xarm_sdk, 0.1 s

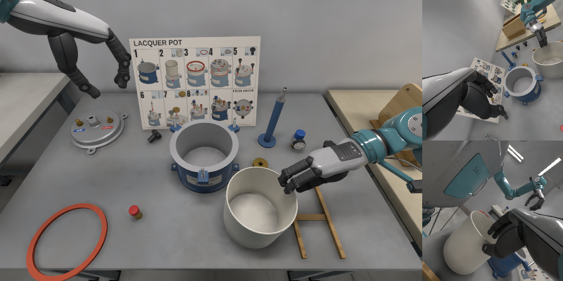R 361 -179 906, -8 43 -90, -15 89 44, 24, tips 15 28 124, 21 67 125, 4 68 125. L 460 177 1093, 0 0 -100, -66 75 0, 30, tips 15 -24 124, 21 -69 125, 4 -70 125. Base. Head 0 50. Camera 176 0 1283, 64 0 -77, 0 -100 0
right.set_servo_cartesian([361.2, -179.0, 906.5, 154.0, -0.1, -170.0])
right.set_gripper_position(216)
right.move_thumb(15.2, 28.1, 124.0)
right.move_index(20.8, 67.2, 125.2)
right.move_middle(4.1, 67.7, 125.2)
left.set_servo_cartesian([460.0, 176.7, 1093.1, -179.9, 0.1, -138.3])
left.set_gripper_position(267)
left.move_thumb(15.1, -24.1, 124.5)
left.move_index(20.9, -69.0, 125.0)
left.move_middle(4.2, -69.5, 125.2)
base.move(0.0, 0.0, 0.0)
head.move(-0.1, 50.0)

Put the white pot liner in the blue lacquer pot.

right.set_servo_cartesian([360.6, -178.6, 892.7, 154.1, -0.1, -170.0])
right.set_gripper_position(160)
right.move_thumb(15.7, 33.8, 122.6)
right.move_index(20.8, 63.2, 124.7)
right.move_middle(4.2, 64.4, 124.7)
left.set_servo_cartesian([459.9, 177.0, 1092.9, -179.9, 0.1, -138.3])
left.set_gripper_position(268)
left.move_thumb(15.3, -23.7, 124.4)
